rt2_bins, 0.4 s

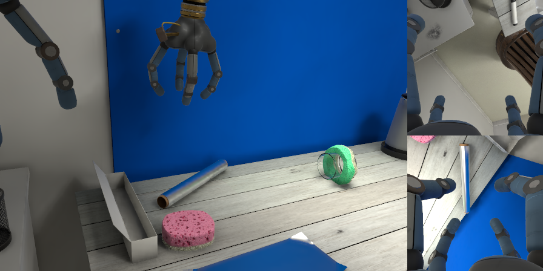R 873 -303 304, 16 2 -99, 86 -49 13, 92, tips 0 -56 179, 56 0 179, 0 56 179, -56 0 179. L 654 178 366, 0 0 -100, 0 -100 0, 195, tips 0 110 179, 110 0 179, 0 -110 179, -110 0 179. Camera 223 224 455, 70 -65 -31, -67 -74 3

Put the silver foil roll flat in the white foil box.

0 130 128 128 128 126 126 134 128 128 128 128 128 128 128 128 128 128 128 128 128 127 129 128 128 128 0 128 128 128 128 128 128 128 128 128 128 128 128
